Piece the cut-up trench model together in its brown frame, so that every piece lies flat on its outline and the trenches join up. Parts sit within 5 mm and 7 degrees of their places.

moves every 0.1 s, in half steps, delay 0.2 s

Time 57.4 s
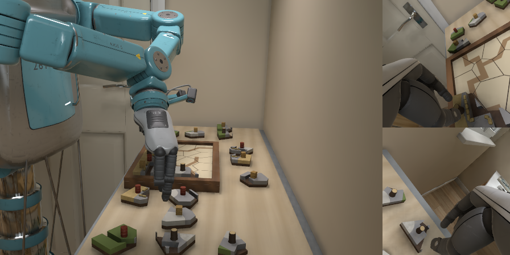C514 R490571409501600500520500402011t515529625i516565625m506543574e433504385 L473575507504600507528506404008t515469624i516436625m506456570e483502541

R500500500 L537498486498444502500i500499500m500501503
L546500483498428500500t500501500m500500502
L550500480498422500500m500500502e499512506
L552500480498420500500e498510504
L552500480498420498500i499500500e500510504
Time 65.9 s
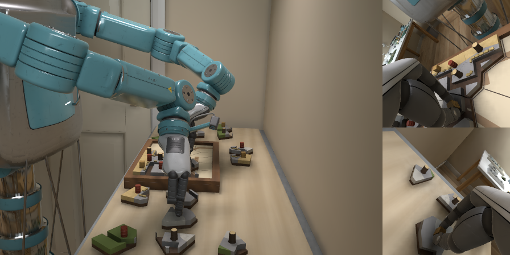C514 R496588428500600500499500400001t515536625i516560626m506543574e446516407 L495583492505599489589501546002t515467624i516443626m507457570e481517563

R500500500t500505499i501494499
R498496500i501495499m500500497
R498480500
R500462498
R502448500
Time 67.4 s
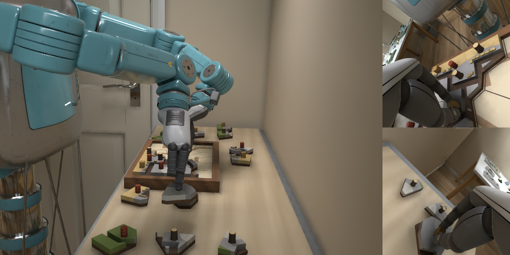C514 R495574428500600500499500400000t515536625i516559626m506544570e446509404 L494583492505599489589501546002t515467624i516443626m507457570e481517563

R500482514500486500500e504474500 L498500500t500502500
R498478532500468500500e506462501 L500492500t500502500i500498500
R496478553500452500500e506466503 L500478500t500502500i499497500
R494486567500438500500 L500456500t500505500i499493500m500500501
R492494573500432500500 L502442502500498500500t500503500i499493500m500500502e506466513
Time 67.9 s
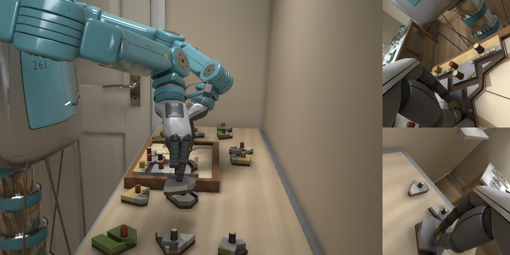C514 R495570435500600500521500402000t515536625i516559626m506544570e448503404 L494581491505599489589501546005t515469624i516441626m506457570e481516564

R493498575500430500500 L509450507500494500500e504468516
R493500575500430500500 L518470516502488500500m500500502
R493500575500430500500 L542488535504472502500m500500502
R493500575502430500500 L566496551504458504500m500500502
R493500575502430500500 L580500563505448506500
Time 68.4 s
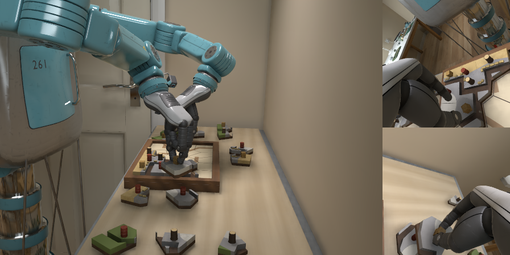C514 R493570455500600499575499434000t515536625i516559626m506544570e449500407 L499571495506599491583500555012t515472624i515434626m507457573e482510569

R493500575500430500500 L584500569505442506500e493490541
R492498573500430500500 L587500571507442505500
R492498573502430500500 L586500569505444506500
R494500573502430500500 L578500564505448506500
R495500575502430500500e506490513 L569500557503452506500
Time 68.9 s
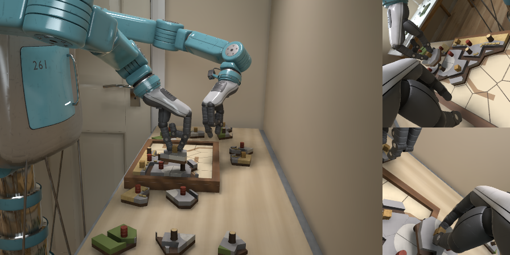C514 R491570475501600500600499494000t515536625i516559626m506544570e450499408 L521571513503600498546501589012t515472624i515434626m507457574e480509577

R495500575502430500500t501505498m500500499e508484519 L547500539502468504500
R493500575502430500500e511484527 L525502521502484502500
R492500573500430500500 L509500507
R492500573500428500500
R492500573502430500500 L500500500
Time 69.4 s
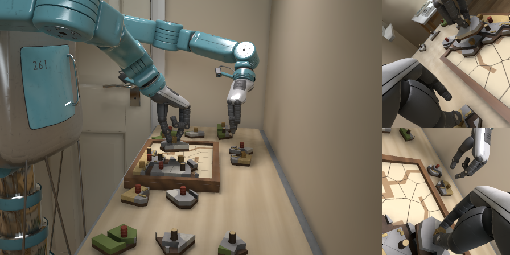C514 R489570495500600500583500555000t515536625i516559626m506544570e452495415 L532571522500600500522500598012t515472624i515434626m507457574e480509578

R494504569502434500500
R496516557502446500500
R499530540502462500500
R498532520500480500500
R499526506500492500500
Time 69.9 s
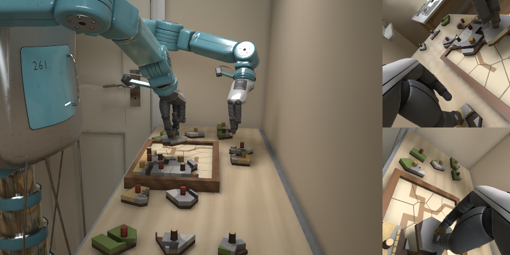C514 R488573511500600501544499590000t515536625i516559626m506544570e455495427 L532571523500600500522500598012t515472624i515434626m507457574e480509578

hold
R500504500
hold
hold
R500504498502500498500
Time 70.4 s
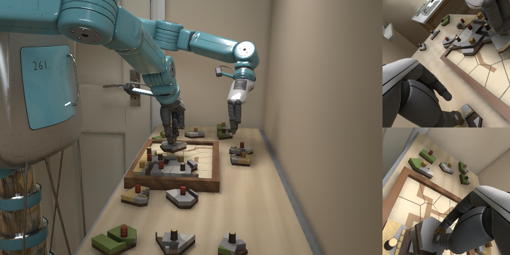C514 R488577512500600501541499591000t515536625i516559626m506544570e456498429 L532571522500600500522500597012t515472624i515434626m507457574e480509578

R500508498
R500516498504498498500
R500522498
R500522498504498498500
R498518498506498499500e494528487
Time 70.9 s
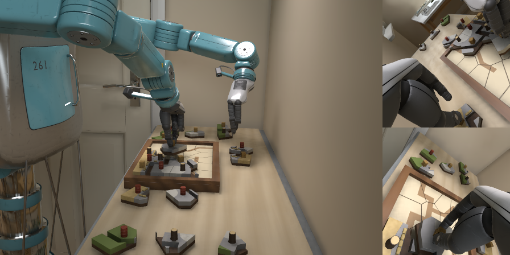C514 R488580512501600503540496592000t515536625i516559626m506544570e455500428 L532571522500600500522500597012t515472624i515434626m507457574e480509578

R498512496e494528487
R498506496e495520489
R498502498
R498502498
hold
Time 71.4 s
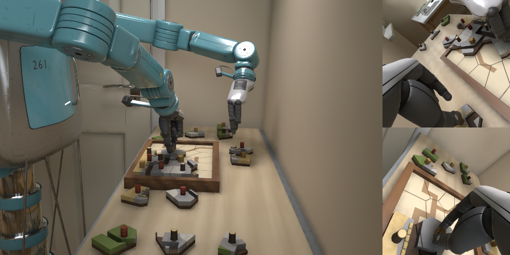C514 R487583511502600506539494592000t515536625i516559626m506544570e454506425 L532571522500600500522500597012t515472624i515434626m507457574e480509578

hold
Rt501504499i500496499
R500502500t500501500i500499500
Rt500499500i500501500
R500500500t500498500i500501500
R500490500t500498500i500502500
R500474500t500497500i500503500
R500452500t500494500i499505500m500500501
R498442496m500500502
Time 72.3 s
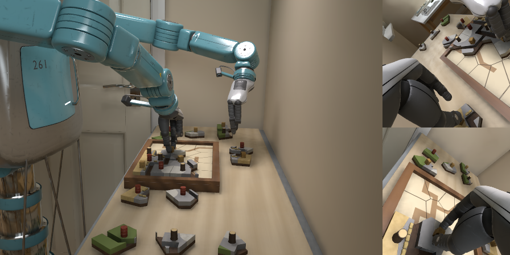C514 R487581511502600506539494592004t515534625i516562626m506544570e454504425 L532571522500600500522500597012t515472624i515434626m507457574e480509578

R500454484
R500474468498500500500m500500502
R503490437496500500500i500500499m500500502
R504498409496500500500m500500502e480484434
R506500391496500500500m500500502e471486421
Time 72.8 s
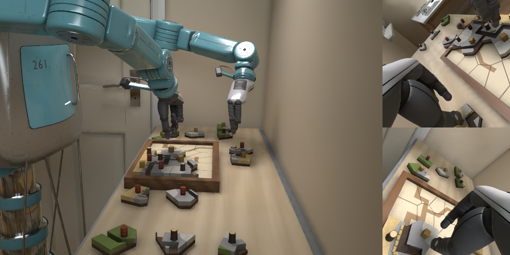C514 R487571504502600505539495592011t515529625i515566626m506544572e453498417 L532571523500600500522500597012t515472624i515434626m507457574e480509578

R505500389496500502500e465494420
R504500395494500503500e461500426
R503502405e463502438
R503500435496500502500
R502500464
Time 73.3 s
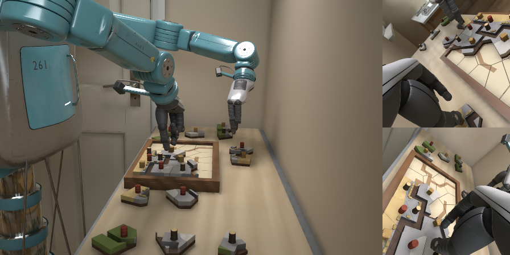C514 R488571476501600501539499592011t515529625i515565625m506544574e444496397 L532571522500600500522500597012t515472624i515434626m507457574e480508578

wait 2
R500500500
hold
B500499501
B500496510
B501490526
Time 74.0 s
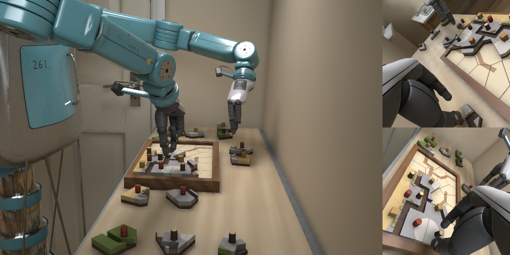C514 R489571471500600500539500592011t515529625i515565625m506544574e442496394 L532571522500600500522500597012t515472624i515434626m507457574e480508578

B503483543
B504477556
B504475561
B504476560
B503480552
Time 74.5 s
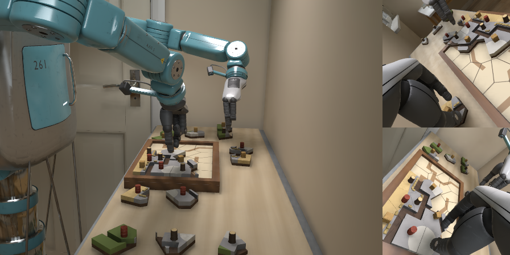C514 R491571478500600500526500597011t515529625i515565625m506544574e458496396 L526571535500600500508500600012t515472624i515434626m507457574e465508583

B502485538
B501492521
hold
hold
hold
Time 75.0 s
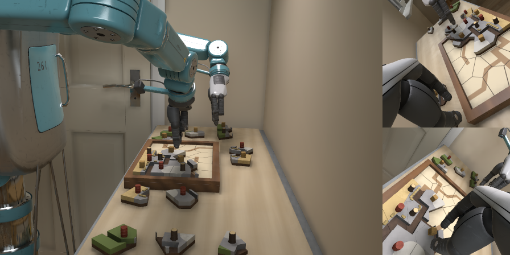C514 R493571486500600500511500599011t515529625i515565625m506544574e470496399 L519571547500600500493500600012t515472624i515434626m507457574e453508586

hold
hold
hold
hold
L502500498500494500500
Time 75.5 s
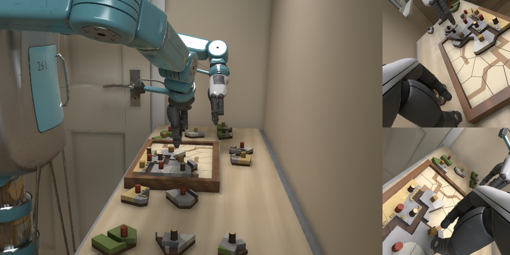C514 R493571486500600500511500599011t515529625i515565625m506544574e470496399 L519571547500600500493500600012t515472624i515434626m507457574e454508586

L505500491500486500500
L514502480500468500500
L521504469500448500500
L526504463500434500500
L529504458500426500500e499474508
